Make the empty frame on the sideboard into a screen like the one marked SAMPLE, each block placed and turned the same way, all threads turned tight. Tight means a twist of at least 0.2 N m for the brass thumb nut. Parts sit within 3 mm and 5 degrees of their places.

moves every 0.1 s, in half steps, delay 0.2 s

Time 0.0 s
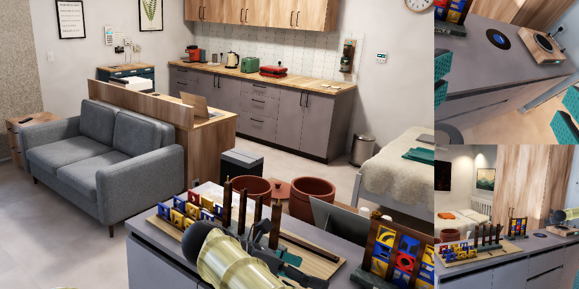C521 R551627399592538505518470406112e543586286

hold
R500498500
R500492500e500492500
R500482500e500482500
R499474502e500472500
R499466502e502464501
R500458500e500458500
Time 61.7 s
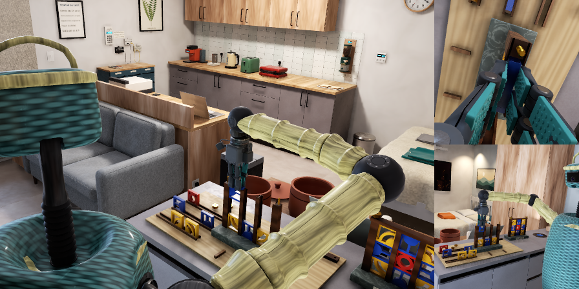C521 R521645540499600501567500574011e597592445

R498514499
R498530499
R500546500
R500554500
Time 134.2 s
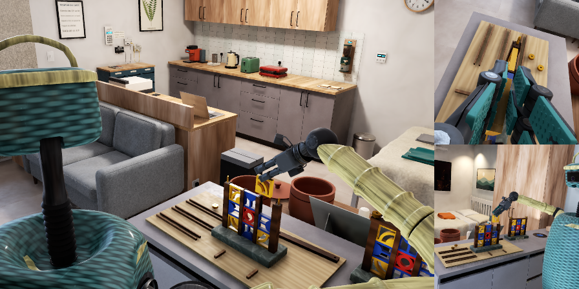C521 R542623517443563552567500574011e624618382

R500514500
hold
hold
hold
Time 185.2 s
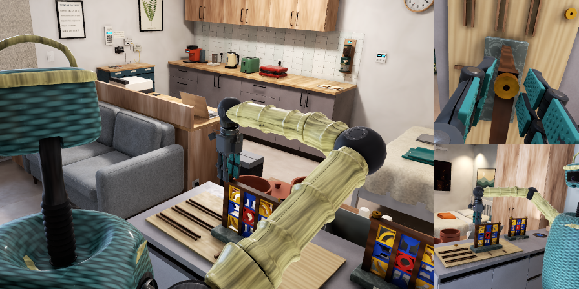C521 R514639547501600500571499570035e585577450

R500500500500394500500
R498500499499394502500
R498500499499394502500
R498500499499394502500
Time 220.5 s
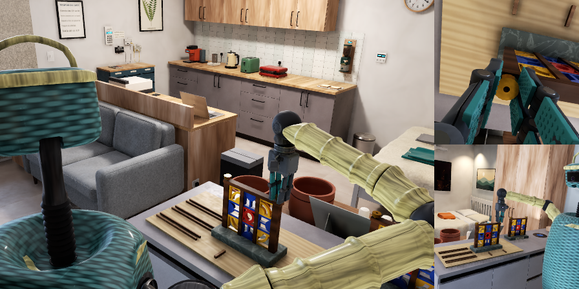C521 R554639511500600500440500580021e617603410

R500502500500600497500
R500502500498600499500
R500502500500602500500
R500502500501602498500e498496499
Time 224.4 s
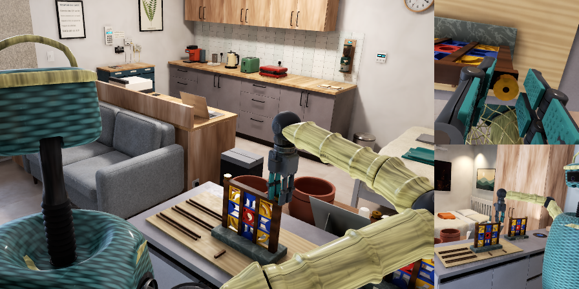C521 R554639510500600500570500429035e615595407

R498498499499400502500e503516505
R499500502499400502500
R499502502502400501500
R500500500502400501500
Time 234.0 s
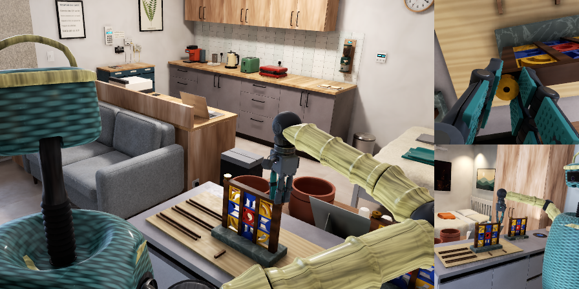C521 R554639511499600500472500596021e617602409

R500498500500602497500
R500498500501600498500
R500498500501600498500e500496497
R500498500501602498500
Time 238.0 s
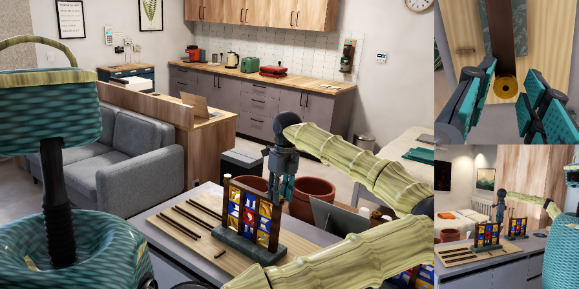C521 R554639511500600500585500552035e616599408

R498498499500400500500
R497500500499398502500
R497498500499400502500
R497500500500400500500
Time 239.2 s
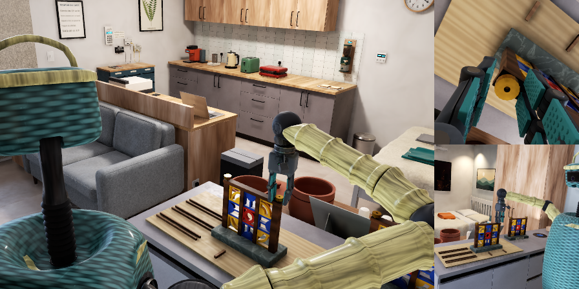C521 R554639510500600500408500539035e617604410

R498500499500500500465
R499498502
hold
hold
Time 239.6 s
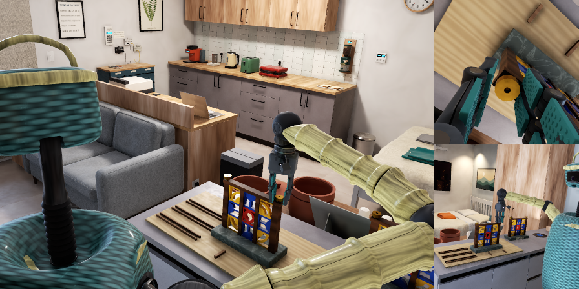C521 R554639510500600500407500536024e617604410

R498498499500514500500
R498498499500552500500e500502500
R498498499501586498500
R498498499501598498500
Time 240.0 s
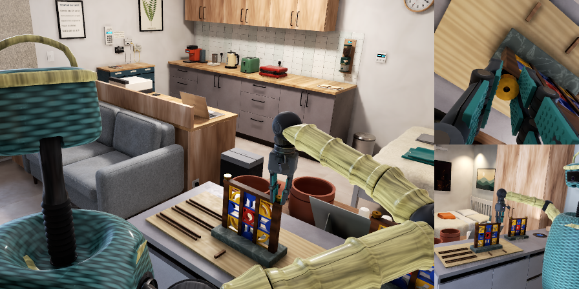C521 R554639511499600500410500544021e617604410

R500498500501600498500
R500498500498600499500
R500498500498600499500e500496500
R500498500501600498500
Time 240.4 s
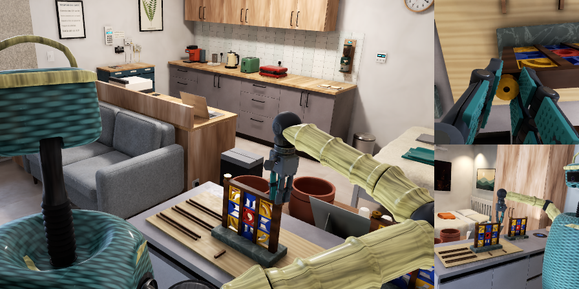C521 R554639511500600500463499593021e617603409

R500498500501600498500
R500498500500602497500
R500498500500602497500
R500498500501600498500
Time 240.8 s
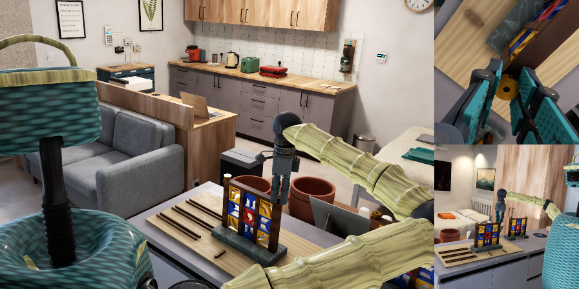C521 R554639511500600500537500593021e616601409

R500498500501600498500e498496499
R500498500500600497500
R500498500500600497500
R500498500501600498500
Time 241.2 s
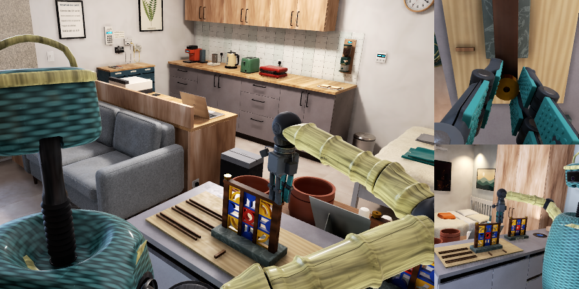C521 R554640511500600500591500542021e616599408

R500498500500602497500
R500498500500600497500e497490500
R500496500500600497500
R500496500500600497500
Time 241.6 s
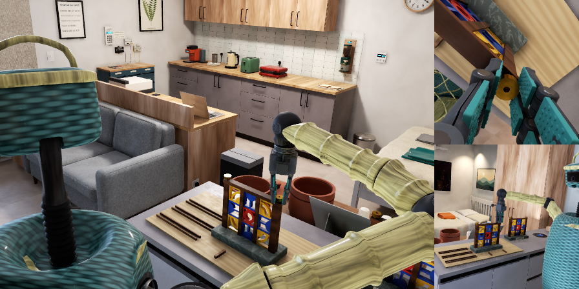C521 R554640511500600500595500468021e615597408

R500496500500602497500
R500496500500604497500e496486499
R500496500500606497500
R500496500498606499500
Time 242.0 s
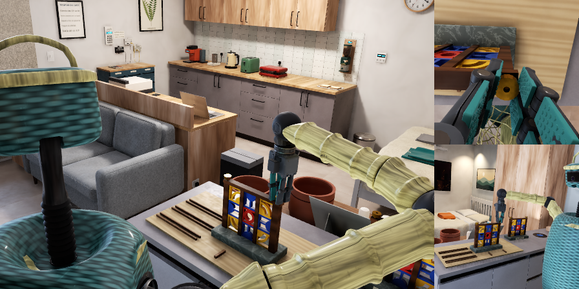C521 R554640511500600500546500411021e615594407

R500496500498592499500e497490500
R498496499498552499500
hold
R500496500498502499500
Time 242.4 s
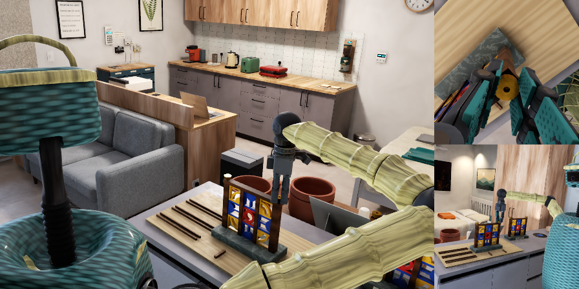C521 R554640511499600500478500402021e614592406

hold
R500496500498500499514
hold
hold
hold
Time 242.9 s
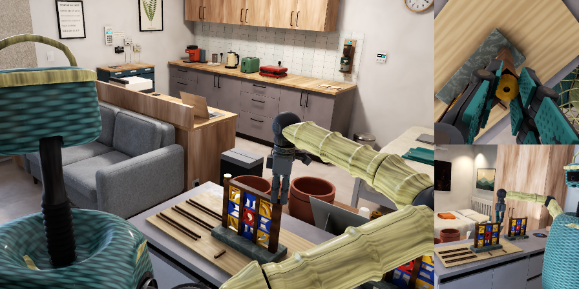C521 R554640511500600500475500403021e614592407

hold
hold
R497500500500486500500
R497500500500448500500
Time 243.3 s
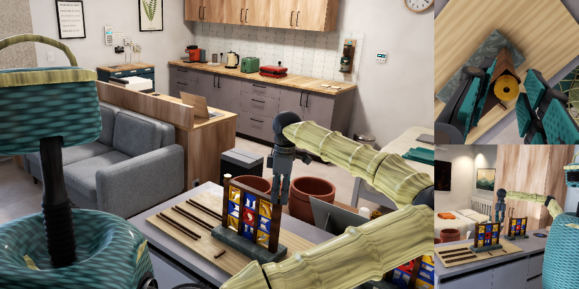C521 R554639511500600500475500403035e614592407

R498500499500412500500
R498500499500396500500
R498500499499394502500e505518504
R497500500499398502500
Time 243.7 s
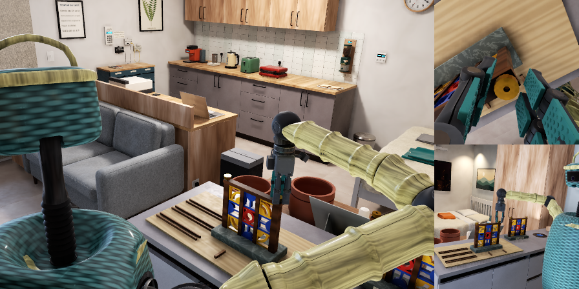C521 R554639511500600500511500401035e614592407

R499500502500400503500
R498498499502398501500
R498498499500398500500
R498498499500400500500
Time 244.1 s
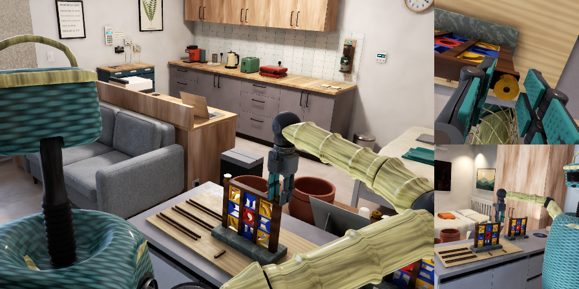C521 R554639511500600500578500437035e615595408

R497500500499400502500e505516504
R498500499499400502500
R500500500500400500500
R500498500500398500500
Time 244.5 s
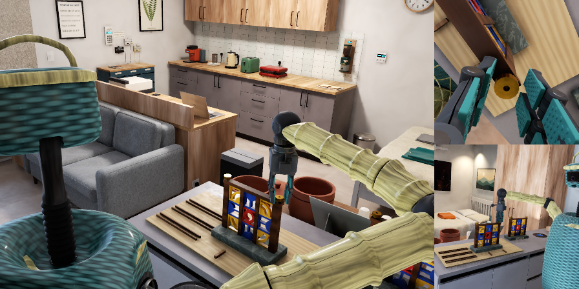C521 R554639510500600500600500508035e616598408

R497498500500398500500
R497500500499400502500
R498500499499400502500e502514504
R500500500500400500500
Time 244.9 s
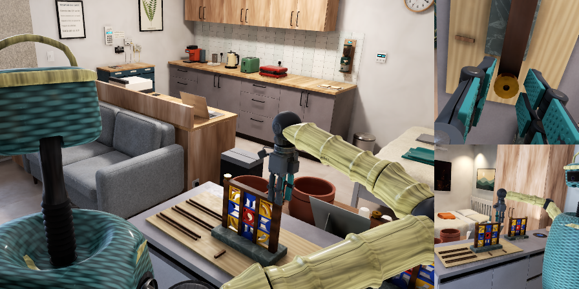C521 R554639511500600500567500575035e616599409

R497498500500400500500
R497498500499400502500
R497500500499400502500
R498500499500400500500e503514503
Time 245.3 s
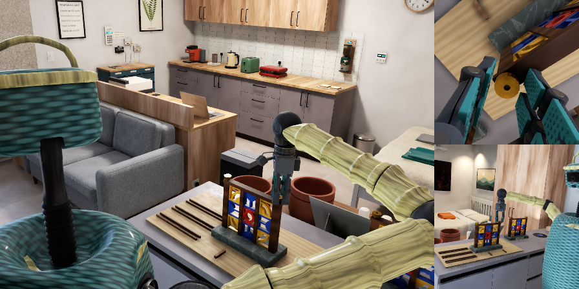C521 R554639510500600500497500600035e616602409

R498500499500400500500
R498500499499398502500
R499498502499412502500
R497498500500450500500
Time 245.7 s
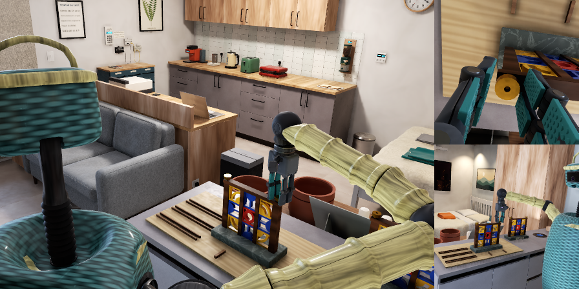C521 R554639510500600500430500571035e617604410

hold
hold
R500500500500500500465
hold
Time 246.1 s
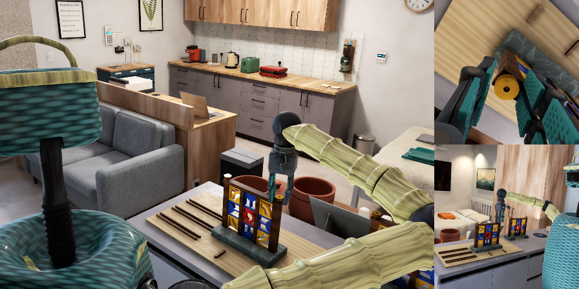C521 R554639510500600500407500536035e617604410

hold
hold
R500498500500514500500
R500498500500552500500
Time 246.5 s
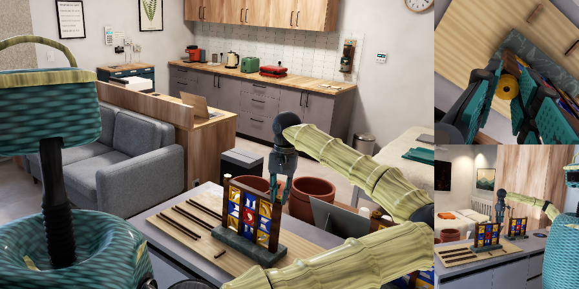C521 R554639511500600500407500536022e617604410

R498498499501584498500
R498498499501598498500e498494499
R498498499501602498500
R498498499500602500500
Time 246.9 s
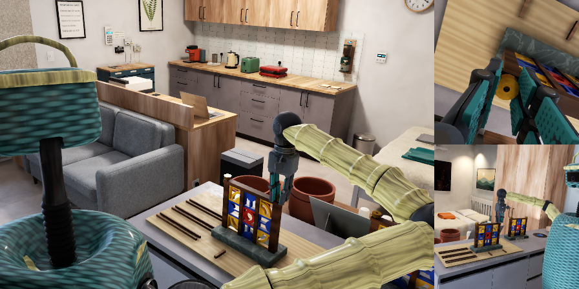C521 R554639511499600500424499565021e617603410

R498498499498600499500
R498498499498600499500e499496502
R498498499501602498500
R498498499501600498500
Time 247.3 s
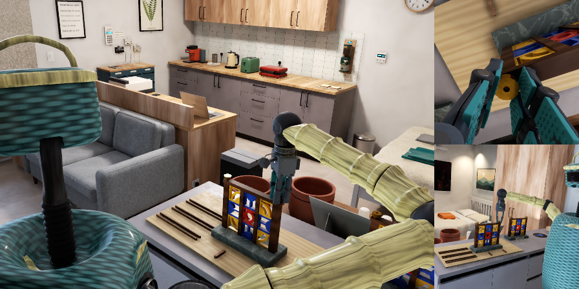C521 R554640511500600500490500600021e616601409

R498496499498600499500
R500496500498600499500
R498496499501600498500
R498496499501600498500e498494499
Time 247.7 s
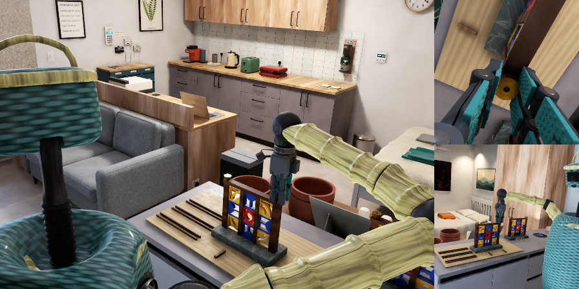C521 R554640511500600500562500579021e616600409

R500496500500602497500
R500496500500602497500
R497496500500600497500
R498496499500600497500
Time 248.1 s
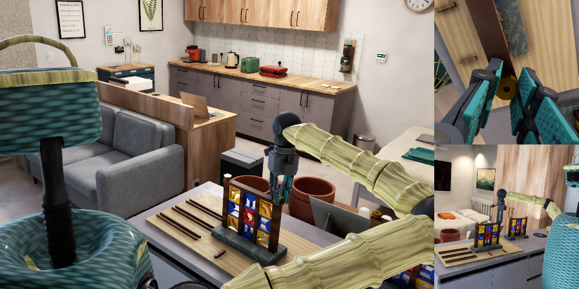C521 R554640511500600500599500515021e616598408

R498496499501600498500e497494500
R498496499500600497500
R498496499500602497500
R497496500500604497500
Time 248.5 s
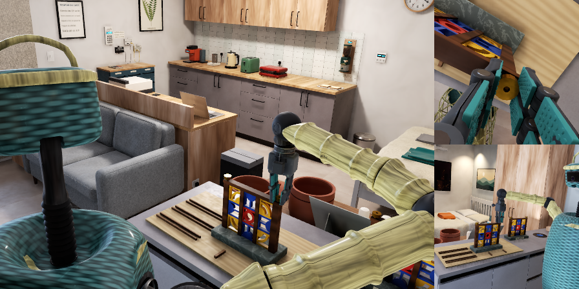C521 R554640511500600500582500443021e615596407

R497496500498606499500
R497496500498606499500e497490500
R497496500498592499500
R498496499500552500500
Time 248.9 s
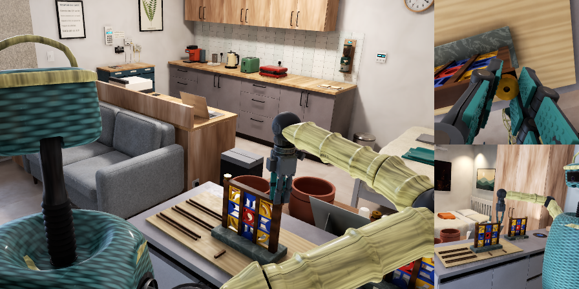C521 R554640511500600500518500402021e614593407

hold
hold
hold
hold
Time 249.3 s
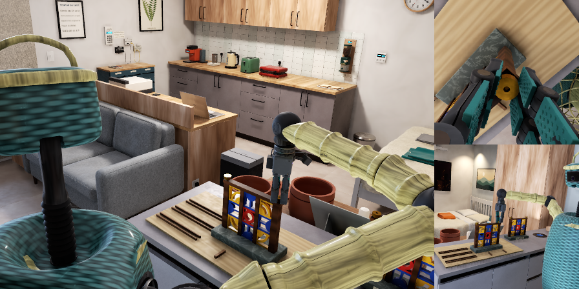C521 R554640511500600500475500403021e614592407

hold
R498492499
hold
hold
R498498499
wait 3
R498498499500500500514
hold
hold
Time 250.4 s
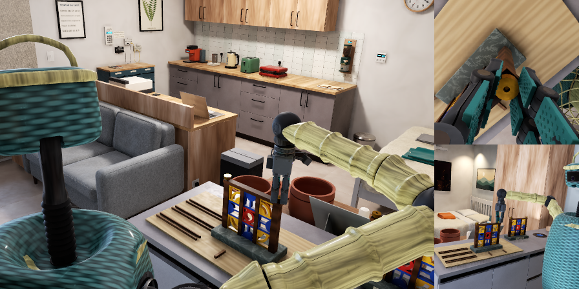C521 R554640511500600500476500403021e614592406

hold
R497500500500494500500
R498498499498456499500
R498494499498416499500
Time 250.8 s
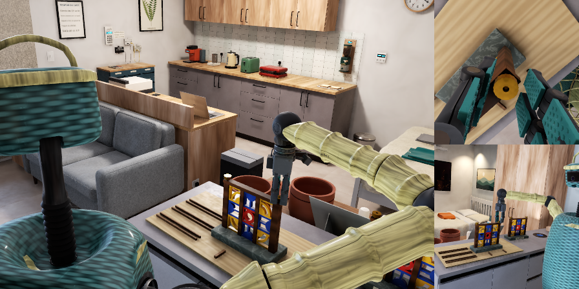C521 R554640510499600500476500403035e614592406

R497494500500398500500
R497498500502396501500e505518504
R500500500499398502500
R501500498499398502500
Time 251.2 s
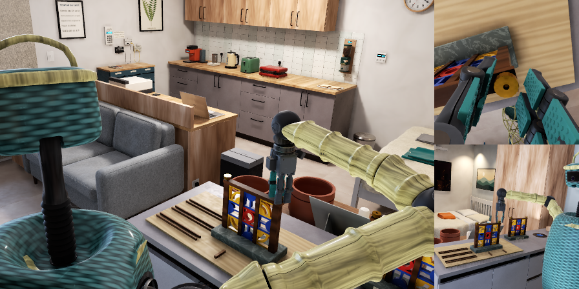C521 R554639510500600500536500407035e614593407

R498500499500398500500
R497498500500400500500
R497498500499400502500
R498500499499400502500e505518504
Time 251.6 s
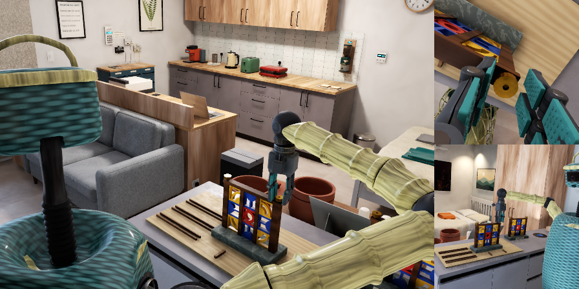C521 R554639510501600500591499458035e615596408

R500500500502400501500
R500500500502400501500
R498498499500400500500
R497498500500400500500
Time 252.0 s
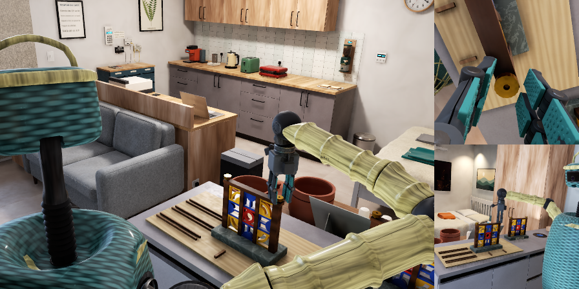C521 R554639510500600501595500532035e616599408

R497498500499398502500
R498500499499398502500e502512504
R500500500500400500500
R499500502500426500500
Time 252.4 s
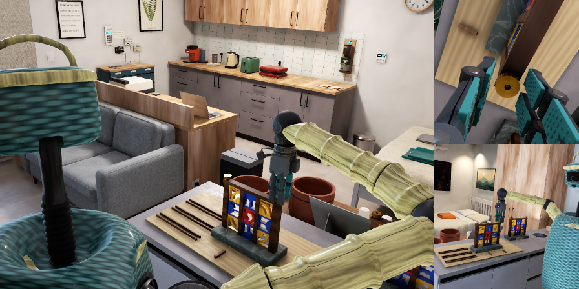C521 R554639510500600500546500589035e616600408

R497498500500466500500
hold
R498500499500500500465
R498500499
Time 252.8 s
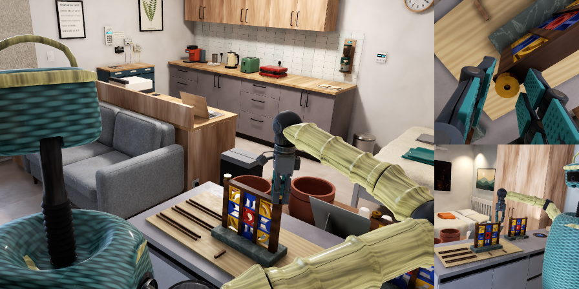C521 R554639510500600500505500600035e616601409

hold
hold
hold
R498498499498528499500
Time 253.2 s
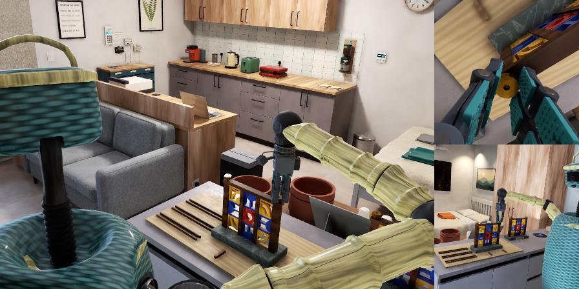C521 R554639510500600500505500600021e616601409

R498498499498568499500
R498498499500592500500e498494499
R498498499501600498500
R498498499500602497500
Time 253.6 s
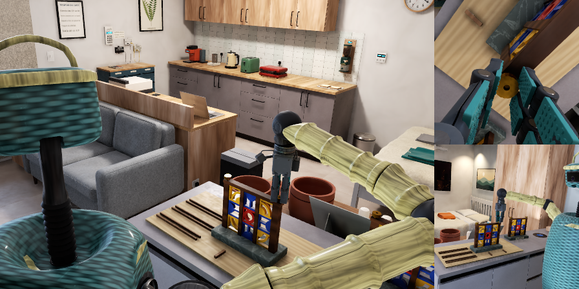C521 R554639510500600500537500593021e616601409

R498498499500600497500
R498498499501600498500e498496499
R498498499501600498500
R498498499501602498500
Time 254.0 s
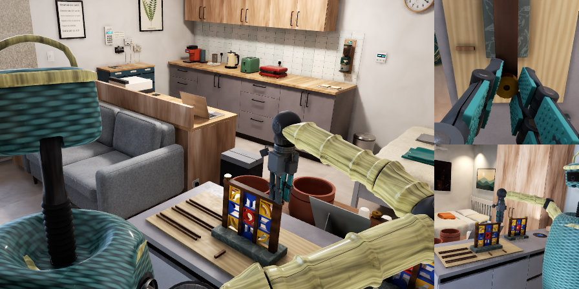C521 R554639510500600500591500542020e616598408

R498498499500602497500
R498498499498602499500
R498498499500478500500
hold
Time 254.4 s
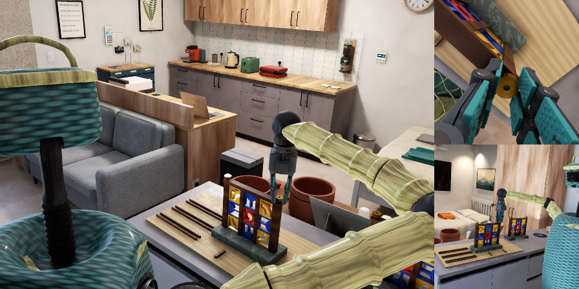C521 R554639510500600500595500469021e615597408

hold
R498500499500490500500
hold
R498500499500502500500
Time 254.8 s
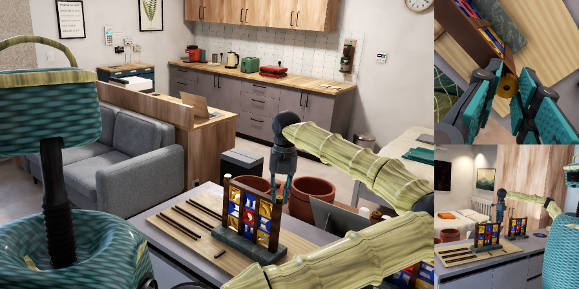C521 R554639510500600500599500487021e615596408

R498500499500510500500
R498500499500518500500
R498500499500520500500
R498500499500518500500
hold
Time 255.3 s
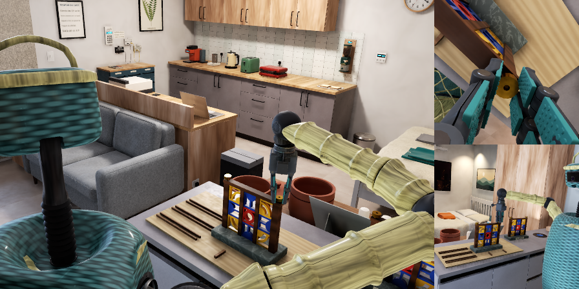C521 R554639510500600501598500479021e615596407

hold
hold
R498498499500506500500
R498498499500510500500
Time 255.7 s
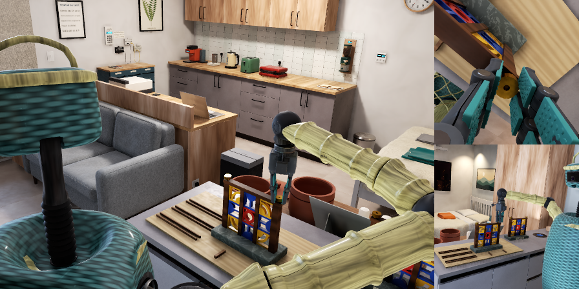C521 R554639510500600501596500473020e615596407

R498498499498510499500
R498498499498510499500
hold
hold
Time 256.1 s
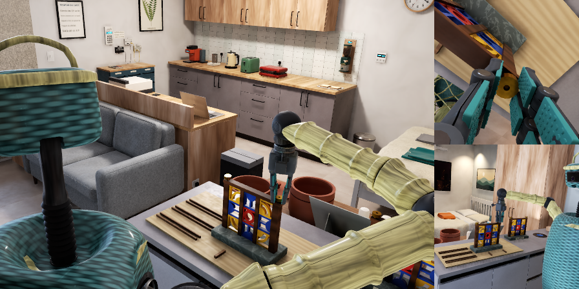C521 R554639510500600500595500468021e615596407

R498500499500502500529
hold
hold
hold
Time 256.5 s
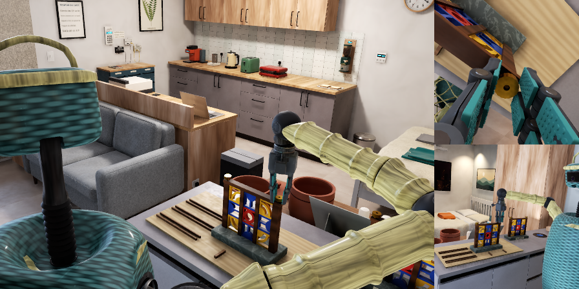C521 R554639510500600500594500467033e615595407

R497496500500500500540
R497484500500500500540e500502503
R497468500501502498540
R494458500505504497527
